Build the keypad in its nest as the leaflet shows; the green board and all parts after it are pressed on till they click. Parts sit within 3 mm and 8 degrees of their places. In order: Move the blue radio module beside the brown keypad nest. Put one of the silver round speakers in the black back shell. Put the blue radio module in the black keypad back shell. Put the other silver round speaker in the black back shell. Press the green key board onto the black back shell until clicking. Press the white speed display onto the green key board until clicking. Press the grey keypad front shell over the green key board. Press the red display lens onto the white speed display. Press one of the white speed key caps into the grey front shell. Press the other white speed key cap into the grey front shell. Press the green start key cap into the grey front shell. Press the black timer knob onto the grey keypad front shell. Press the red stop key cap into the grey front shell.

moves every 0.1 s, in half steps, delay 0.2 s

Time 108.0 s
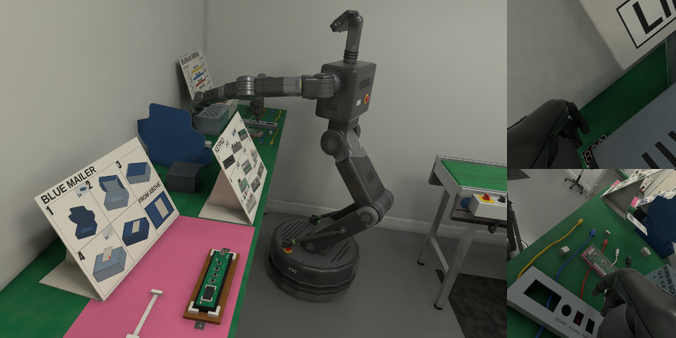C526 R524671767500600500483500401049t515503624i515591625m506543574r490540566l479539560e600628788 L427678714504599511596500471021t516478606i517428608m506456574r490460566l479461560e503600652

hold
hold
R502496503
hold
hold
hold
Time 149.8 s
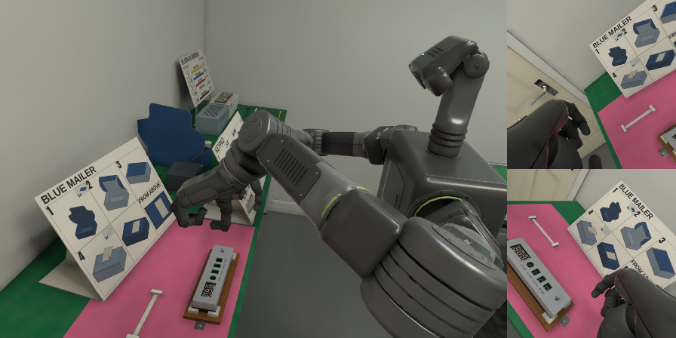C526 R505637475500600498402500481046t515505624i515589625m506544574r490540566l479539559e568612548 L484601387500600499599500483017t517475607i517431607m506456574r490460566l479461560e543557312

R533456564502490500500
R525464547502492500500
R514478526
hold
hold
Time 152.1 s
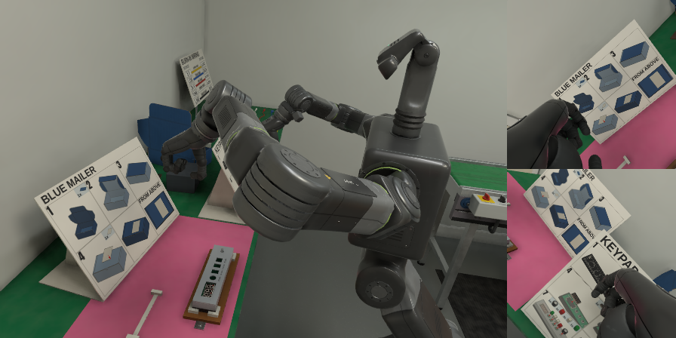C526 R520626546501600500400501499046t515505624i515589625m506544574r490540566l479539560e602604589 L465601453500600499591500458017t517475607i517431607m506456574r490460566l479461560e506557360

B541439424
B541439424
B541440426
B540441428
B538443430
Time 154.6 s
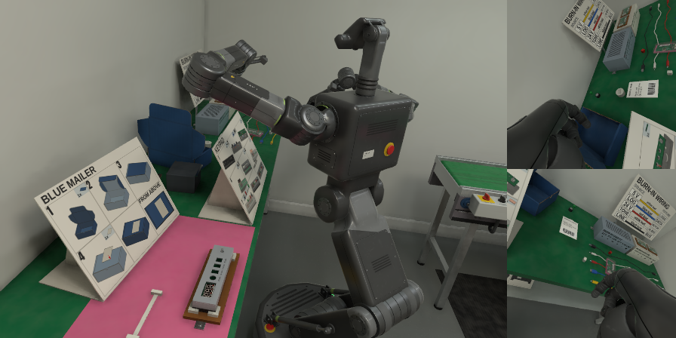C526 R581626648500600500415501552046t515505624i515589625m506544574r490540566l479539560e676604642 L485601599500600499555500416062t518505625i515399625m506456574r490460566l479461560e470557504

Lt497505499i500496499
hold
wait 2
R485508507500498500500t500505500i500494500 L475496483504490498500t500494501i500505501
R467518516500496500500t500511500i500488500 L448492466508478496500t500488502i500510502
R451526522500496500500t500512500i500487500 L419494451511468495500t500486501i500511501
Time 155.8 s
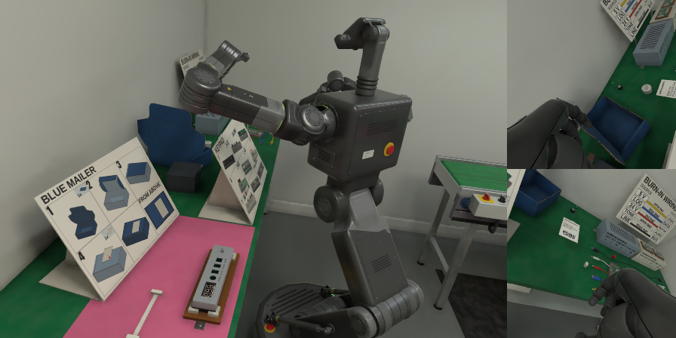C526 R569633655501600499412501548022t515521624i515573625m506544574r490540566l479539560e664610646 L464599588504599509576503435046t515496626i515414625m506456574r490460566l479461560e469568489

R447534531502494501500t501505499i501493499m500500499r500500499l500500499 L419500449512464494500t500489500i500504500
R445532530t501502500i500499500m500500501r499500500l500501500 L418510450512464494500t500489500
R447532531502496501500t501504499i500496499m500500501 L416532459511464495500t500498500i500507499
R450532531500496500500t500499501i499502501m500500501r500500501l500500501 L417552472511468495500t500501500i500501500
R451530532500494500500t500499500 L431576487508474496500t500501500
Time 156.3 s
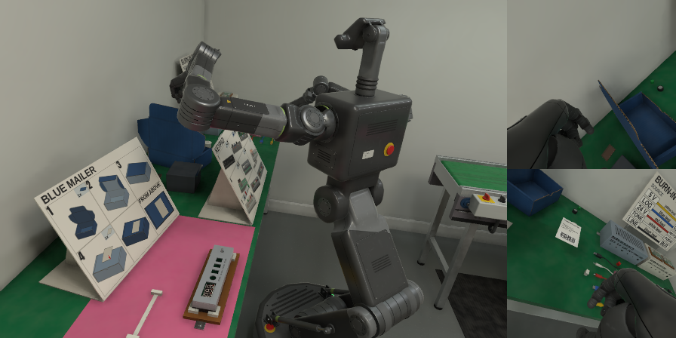C526 R555642663501600500410501544016t515525624i516568625m506543574r490540566l479539559e651615648 L442600576506598521593503462030t515485624i515423625m506456574r490460566l479461560e470576480

R451530532 L443590497507480497500t500493499i500505499m500500499r500500499l500500499
R451530532502496501500 L451600507506484499500t500498500i500499500m499500500r500500501l500499500
R451530532502496501500 L450604512506486499500t500497500i500501500m499500500r500500501
R450530531502496501500 L455604515506486499500i500496501m500500501r500500501
R447532531502496501500 L460602516503486499500
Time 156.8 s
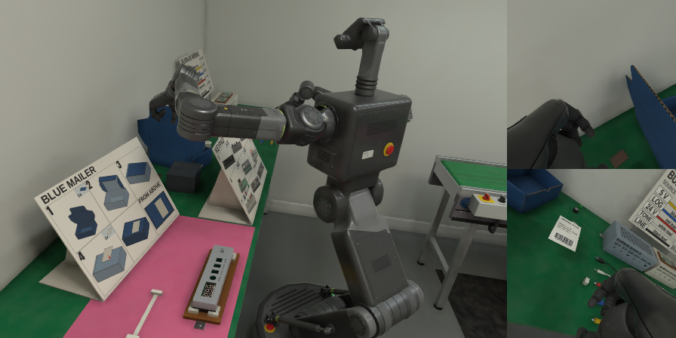C526 R542650671501600499409502540017t515524624i515570626m506543574r490540566l479539560e638618648 L425622575505596528598501481026t515483624i515427625m506456574r490460566l479461559e469581481

R447532534502496501500 L472594512503488499500l500501500
R449530535501496503500 L484588509503492499500
R449530535 L493582507504494501500
R448530532502496501500 L497578508t500501500
R448530532 L500574510
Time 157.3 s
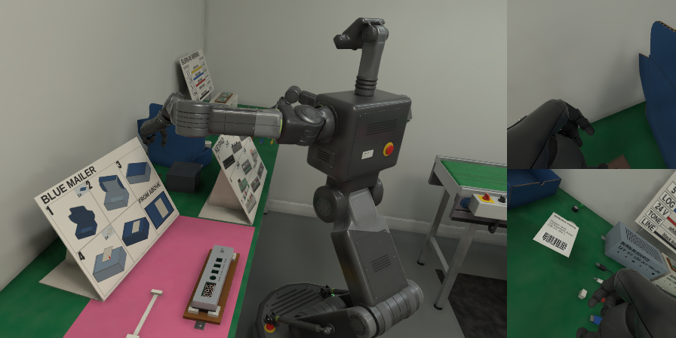C526 R528658680501600499407501537018t515524624i515570626m506543574r490540566l479539560e623619646 L417647578503595531600500491027t515482624i515424626m506456575r490460566l478461560e466584488

R450528531502496501500 L500572510
R457532526 L500570510
R465534519 L502566508
R478530511 L504554505
R488522504 L506538502
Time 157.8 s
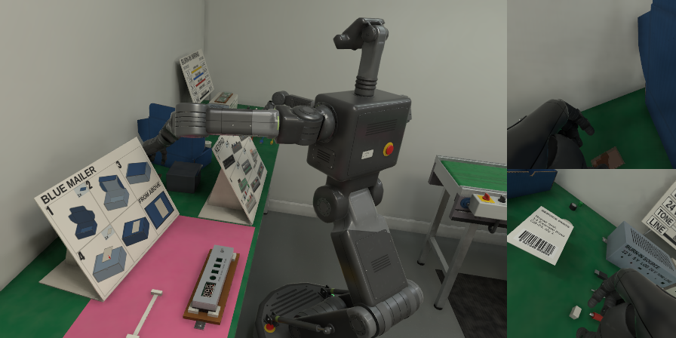C526 R515668688501600499406501534018t515524624i515570626m506543574r490540566l479539560e604617640 L416668581503595532600500492028t515483624i515424626m506456575r490460566l478461560e465588496

L504518501
R503502499
hold
L503496499
hold
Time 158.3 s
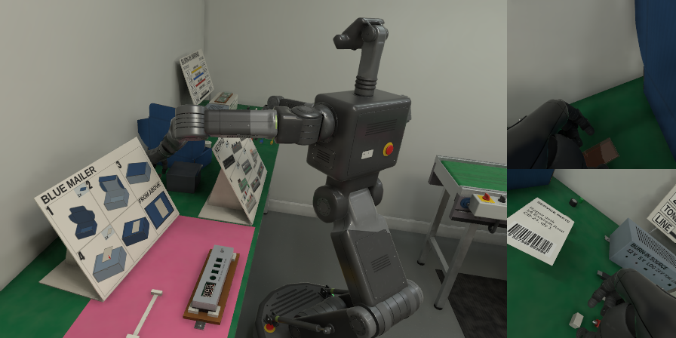C526 R513671689501600500406501535018t515524624i515570626m506543574r490540566l479539560e601616638 L416673581503595532600500492028t515483624i515424626m506456575r490460566l478461560e464590498

hold
hold
R504496498 L504496501
hold
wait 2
R499510497 L503508499
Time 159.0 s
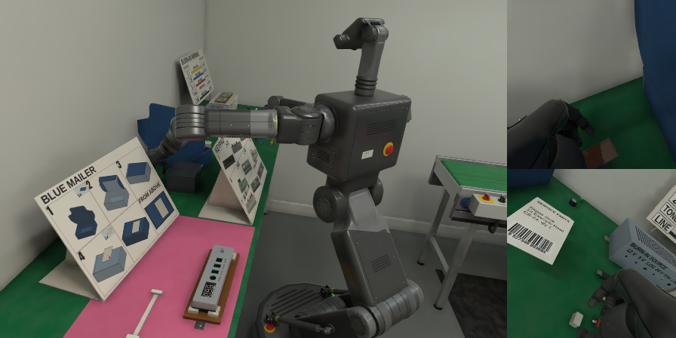C526 R514671689501600500406501535018t515524624i515570626m506543574r490540566l479539560e601617638 L416673581502595532600500492028t515483624i515424626m506456575r490460566l478461560e464590498

R498522496 L504520498
R499530494 L504528501
R499528497 L504526501500502500500
R502518497 L503514502
R504506498
R504498501500500500500
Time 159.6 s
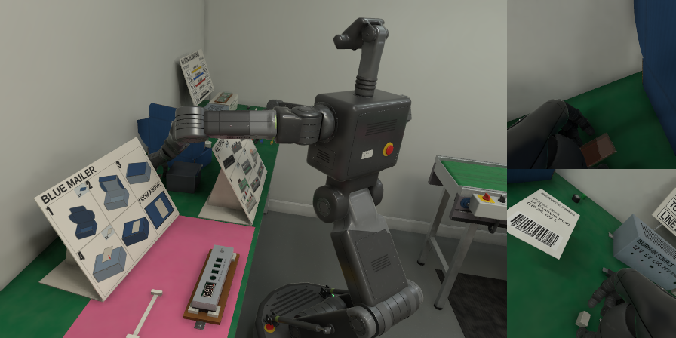C526 R513677689501600500406501535018t515524624i515570626m506543574r490540566l479539560e598618636 L417679582503595532600500491028t515483624i515424626m506456575r490460566l478461560e464592500

Lt499499500i499500500
hold
hold
L501500496
L500498493
Li500500499
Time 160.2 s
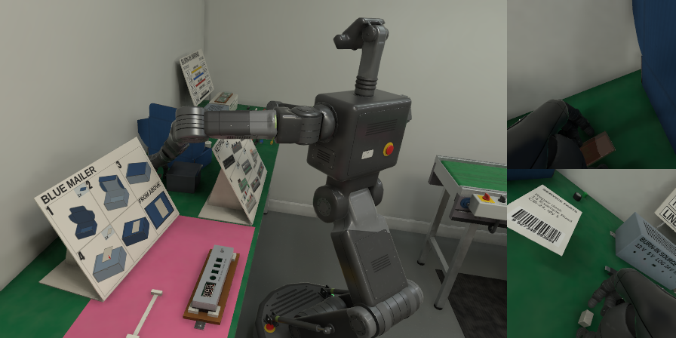C526 R513678689501600500406501535018t515524624i515570626m506543574r490540566l479539560e598618636 L417679582503595532600500491028t515483624i515424626m506456575r490460566l478461560e464592501

Lt499499500
Lt499499500
Li500499500
Li500500501
Rt500505500i500493499 Lt499494500i500504501
Rt500510501i501487500 Lt499489500i500510500
Rt500511500 Lt500495499i501504499m500500499r500500499
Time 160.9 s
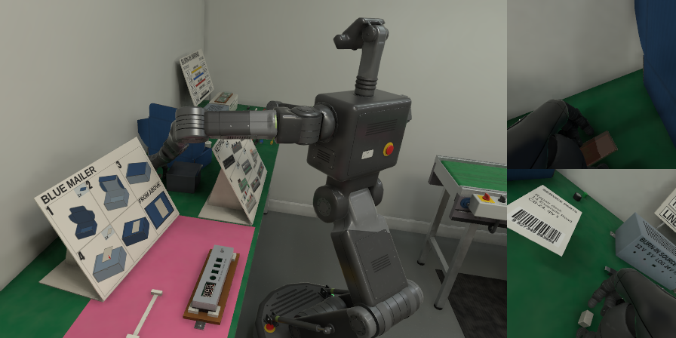C526 R513678689501600500406501534016t515525624i515569626m506543574r490540566l479539560e598618636 L416679581503595532600500491027t515482624i515424626m506456575r490460566l478461560e464592500

Rt500504500i501495500 Lt500488498i501511498m500500497r500500497l501499498
Rt500503499i501495499 Lt501483496i502516496
Rt501509497i502489496m500500498r500500498l500500498 Lt501483496m500500497r500500497l501499497
Rt501516495i502483494m500500497r500500497 Lt501485497i502513497m500500497r500500497
Rt502518494i503482493m500500497l501500497 Lt501484496i502514496m500500497r500500497l500500498
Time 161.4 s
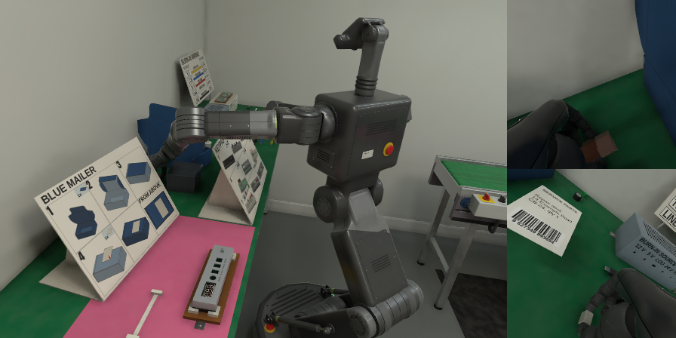C526 R513678689501600500406501534006t515531625i516560626m506543574r490540566l479539560e598618636 L416679581503595532600500491015t516474624i516432625m506456571r490460563l479460558e464592500

R502494497t502519494m500500497r500500497 L503494499t500490498i501509498m500500497r500500497l500500498
R502488497m500500497r500500497l501501497 L502488501t501488497i501511497m500500497r500500497l500500498
R504478498t502518494i502482493m500500497r500500497 L503478499t500493499i500506499m500500497l500499498
R504466498m500500497r500500497l500500498 L503464499t500494499i500505499m500500497r500499497l500499498
R505458496m500500497r500500497l500500498 L507456497m500500497l500499498
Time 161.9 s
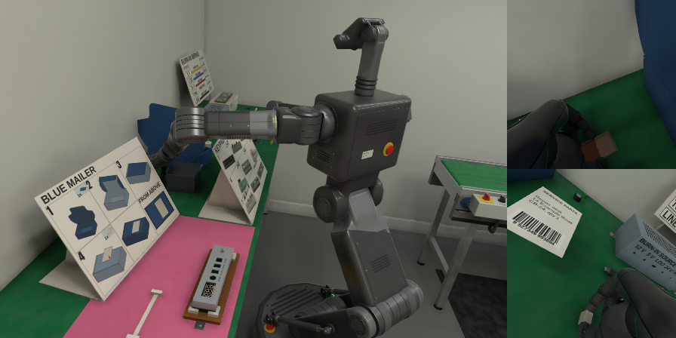C526 R513676688501600500406501535004t515532624i517559626m506544569r490540561l479540555e599618637 L416677581503595532600500491015t515474624i516432625m506456567r490460559l479460554e464592499

R502454497e510480514 L506452499m500499498l500499498
R504464498m500500497r500501497l500501498 L506462499t501494498r499499499
hold
L503494499
Rm500501498r499501499l500501499
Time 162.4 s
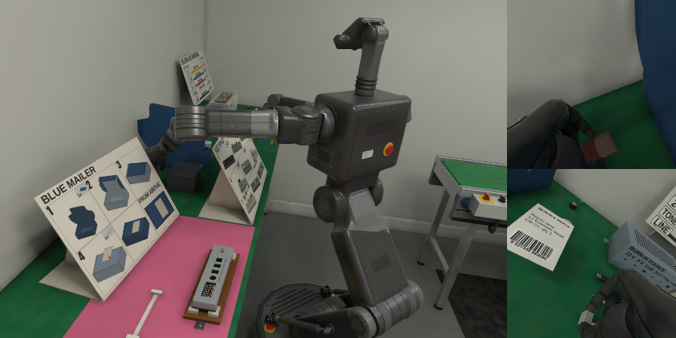C526 R513668688501600500406501535004t515532624i516559626m506544565r491541558l479540553e602615640 L417669581503595532600500491016t515474624i515432625m506455564r490458557l478458552e465589496

hold
R505494496 L504492498
R522482489500504500500r500502499 L502468497
R542472478500508500500 L502440494
R559464471500512500500 L504416491
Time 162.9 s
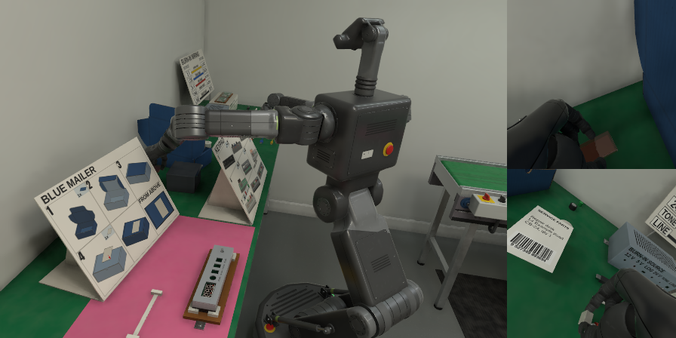C526 R513667687501600500406501535005t515532624i516559626m506545563r490542556l478541552e604616641 L417668581503595532600500491016t515474624i515432625m506455564r490458557l478458552e465589495

R567462466499514502500 L508408488
R568458465499516502500 L509404487500502500500
R569458463498516499500 L513404485t501493499i501507499r500499500
R569456463498514499500 L517402485500504500500t501494499i501506499
R571456461498514499500 L521400488500506500500t501493499i501507499e512484472
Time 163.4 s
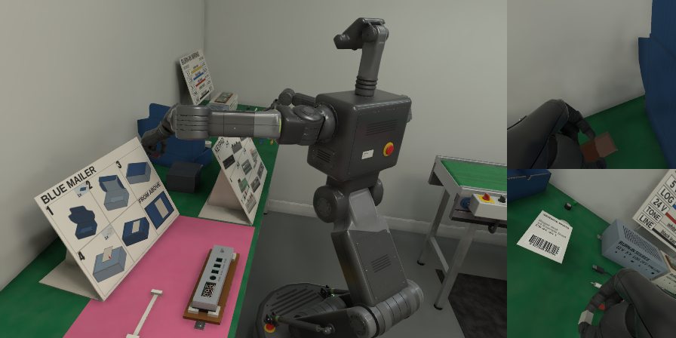C526 R527659680500600500411500545005t515532624i516559626m506545563r490543556l478542551e626619647 L418648578503595532600500490016t515474624i515432625m506455564r490458557l478458552e467585486

R571456461498514499500 L528394491500508500500t500491498i501508498
R567456463498514499500 L536392491500508500500t500494499i501506499
R568458462498514499500 L541396490498510499500
R566456461498512499500 L546400490498512499500t501492498i501507498
R566454461498512499500 L557406495500514500500t501490498i501509498m500500499r500499499
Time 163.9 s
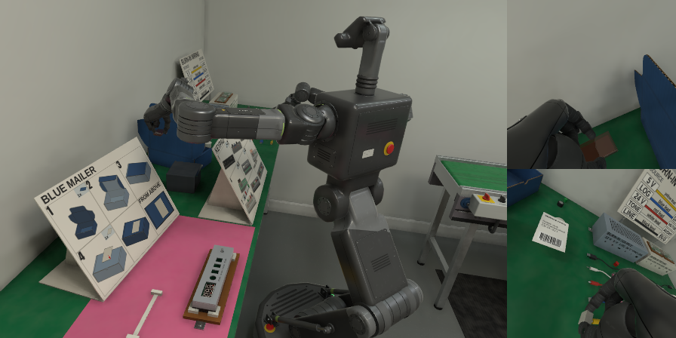C526 R546647669500600500418500557005t515532624i516559626m506545563r490543556l478542551e643617648 L425620575505595532599500484016t515474624i516432625m506455564r490457557l478458552e470582479

R565456462498512499500e551480504 L572416501500518500500t501488497i501511497
R565456462500512500500e551476504 L587432511500522500500t501487497i501512497
R568456462498510499500 L597448521500526500500t502485496i502514496e503486499
R571456461498510499500 L603466530500528500500i502514496
R572456462498510499500 L605480534498530499500t501487497i502511497
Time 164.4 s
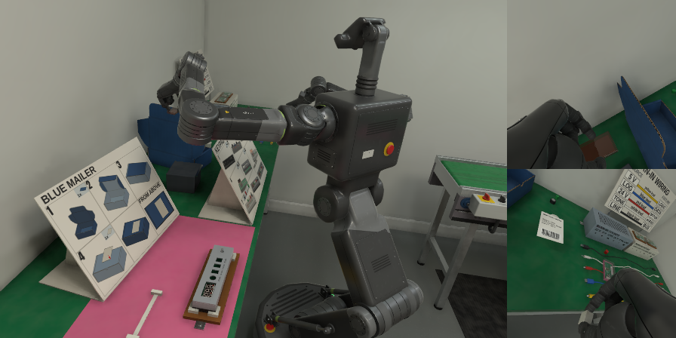C526 R560638660500600500424500564005t515532624i516559626m506545563r490543556l478542551e656612648 L441602575509595531596501470015t515474624i515433625m506455563r490457556l478458551e471580477

R571458461498510499500 L606492540498530499500t500496500i500503500l500500499
R499500502500500500500 L498498499500498500500t498513504i498489504m500501509r500502507l501502506
hold
L454504483501488498500i498490503r500502506
Lr500500502l500500502
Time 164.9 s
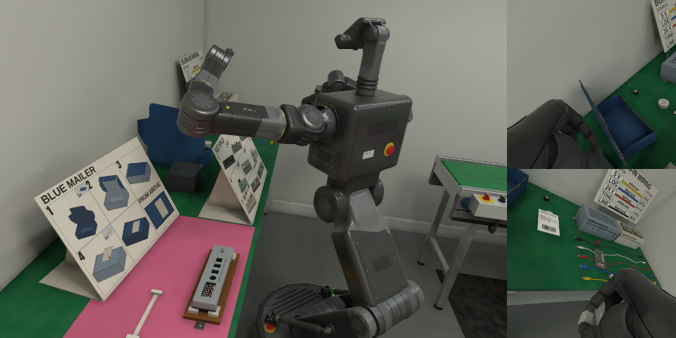C526 R569633654500600500426500568005t515532624i516559626m506545563r490543556l478542551e661610647 L454599578512595529592501460006t515468624i516438625m506457569r490459561l479460556e470579478

Lt500501500m500500502r500500502l500500502
Lm500500502r500500502
L503496499m500500502 B500498502
Lm500500502r500501501l500500501 B501493506
Lr500501501 B503486512
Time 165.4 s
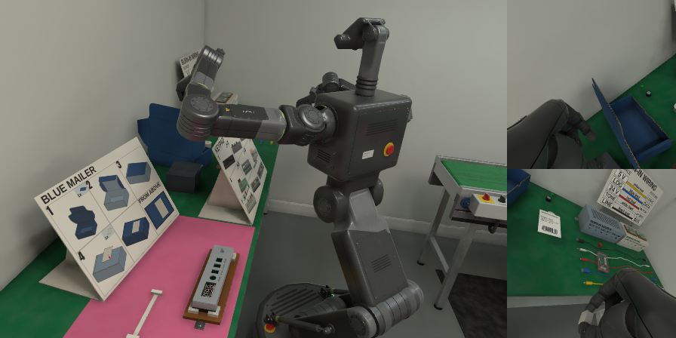C526 R568633655500600500426500568005t515532624i516559626m506545563r490543556l478542551e661610647 L454600578513595530591500459012t515472624i515434626m507457573r490459565l479461559e470579478

B505479519
B507472525
B508466530
B509460536
B511455541
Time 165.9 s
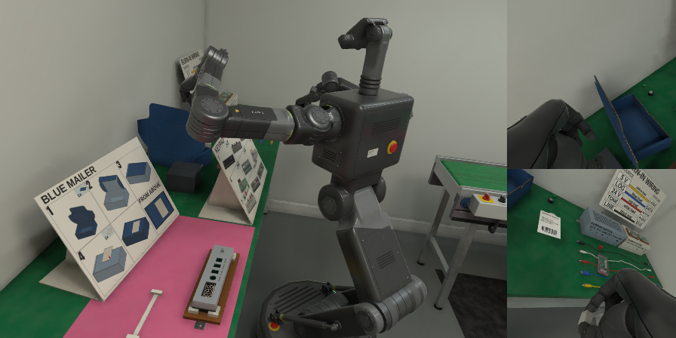C526 R568633660500600500422500563005t515532624i516559626m506545563r490543556l478542551e662610660 L458599577511595530594500465012t515472624i515434626m507457574r490460566l479461560e483579479

B512449546
B514444550
B515440554
B517436558
B517433561
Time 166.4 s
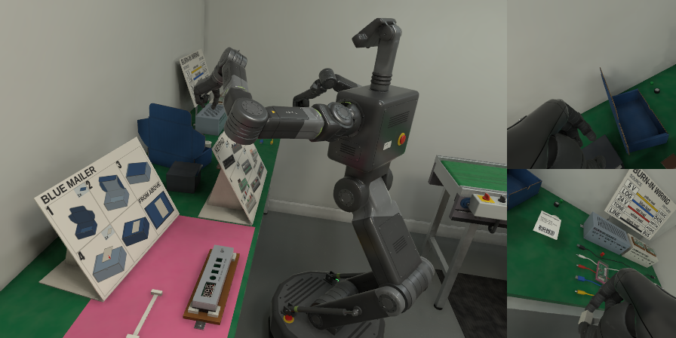C526 R565632675500600500412500548005t515532624i516559626m506545563r490543556l478542551e658610690 L472599574505595532598501482012t515472624i515434626m507457574r490460566l479461560e512579481

B518431563
B519429564
B520426567
B520426567
B519426567
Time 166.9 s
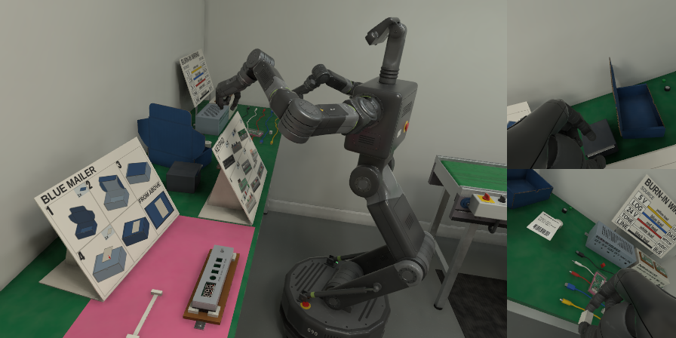C526 R558632694500600501404500527005t515532624i516559626m506545563r490543556l478542551e644610729 L490599574498595532600500505012t515472624i515434626m507457574r490460566l479461560e550579493

B520426568
B519427567
B519428565
Rt503518494 B518431562
B517434560
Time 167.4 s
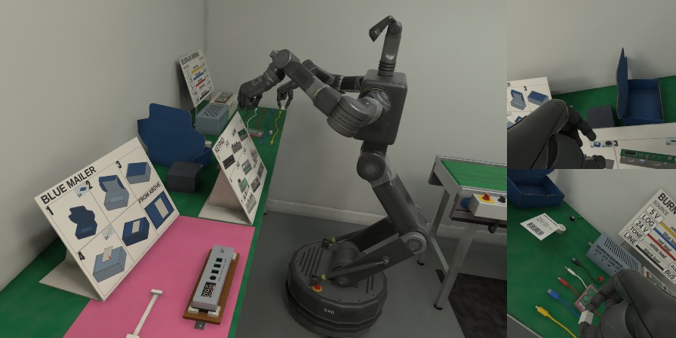C526 R547633710500600500400500506005t515532624i516559626m506545563r490543556l478542551e622610766 L507599578491595531597501526012t515472624i515434626m507457574r490460566l479461560e585579514

B516437558
B515440554
B514445549
B512450545
B511456540
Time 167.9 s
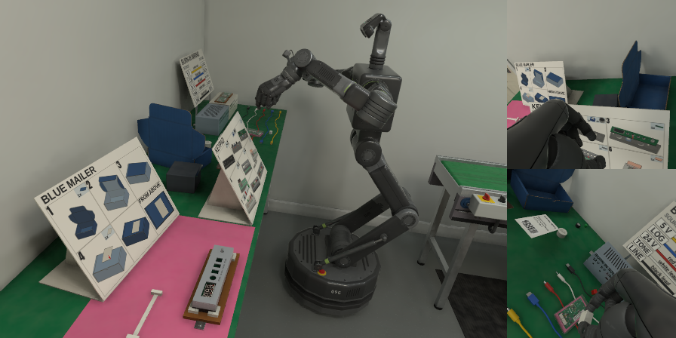C526 R534633723500600500401500486005t516532624i516559626m506545563r490543556l478542551e596610792 L521599586485595528589501545012t515472624i515434626m507457574r490460566l479461560e611579538

B509461535
B508468529
B506474524
B504480518
B502487512
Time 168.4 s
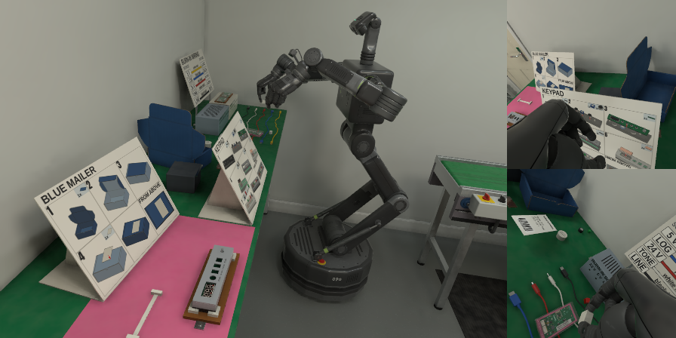C526 R523633730500600500404500472005t516532624i516559626m506545563r490543556l478542551e578610805 L529599592481595526582501557012t515472624i515434626m507457574r490460566l479461560e623579554

B501494506
hold
hold
hold
hold
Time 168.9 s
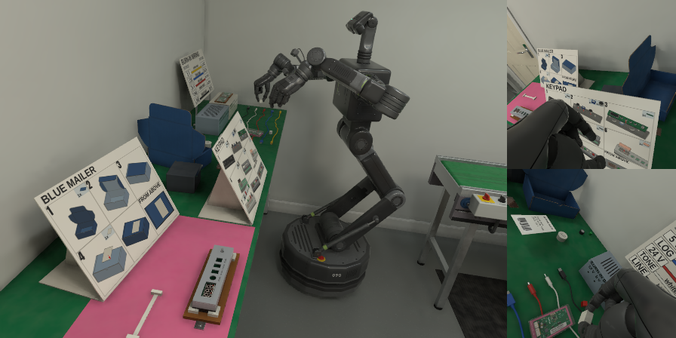C526 R522633730500600500405500470005t516532624i516559626m506545563r490543556l478542551e575610807 L531599593481595526581500559012t515472624i515434626m507457574r490460566l479461560e626579557

hold
L489504533498490496500t500502500i500499499
L477510562497480494500t500507500i500493499
L464514591493472489500t500512500i500488500
L458516601493468489500t500516500i500484500
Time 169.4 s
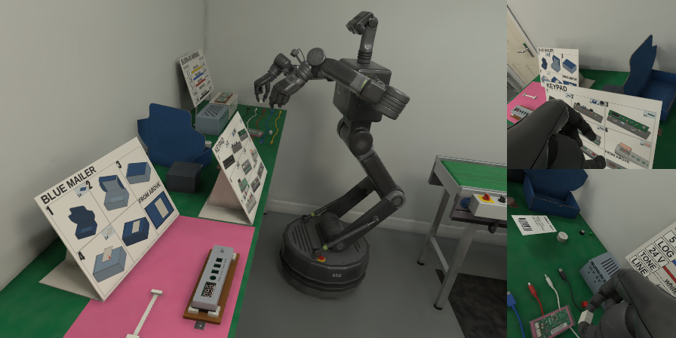C526 R522632730500600500405500470005t516532624i516559626m506545563r490543556l478542551e575610807 L529601598481595524577499564015t515474624i515432625m507457574r490460566l479461560e620575559

L455520609493468487500t500517500i500484500e372432568
L455520605493466487500e375436582
L457518603493466487500e380444596
L459516603493466487500
L456524597493466489500
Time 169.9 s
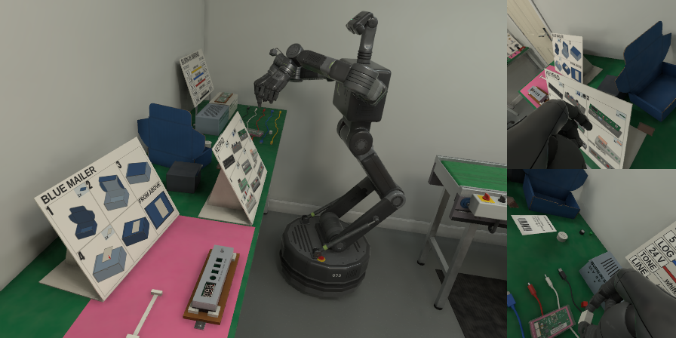C526 R522633730500600500405500470005t516532624i516559626m506545563r490543556l478542551e575610807 L520605620486598514558497581044t515494624i515412625m507457574r490460566l479461560e590560577

L449534586495468490500
L441552561495470490500
L435566537495474490500
L433576513497478494500
L432580498496482496500
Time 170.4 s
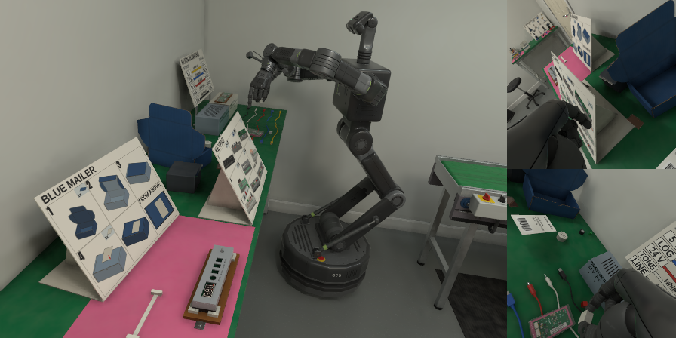C526 R522633731500600500405500470005t516532624i516559626m506545563r490543556l478542551e575610807 L507615641493600505533497594046t515495624i515412625m507457574r490460566l479461560e568561604

L431582490496484496500
L433584488496484496500
L439584485498484496500
L447582480498488498500
Rt501517494 L458578468498492498500
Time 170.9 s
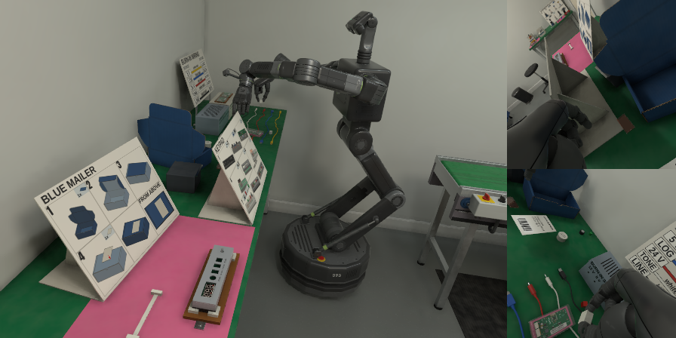C526 R522633731500600500405500470005t516532624i516559626m506545563r490543556l478542551e575610807 L489638641499600501516499599046t515495624i515412625m507457574r490460566l479461560e557576621

L469574461498494500500
L482566456
L490564455
L494562453
L494562453
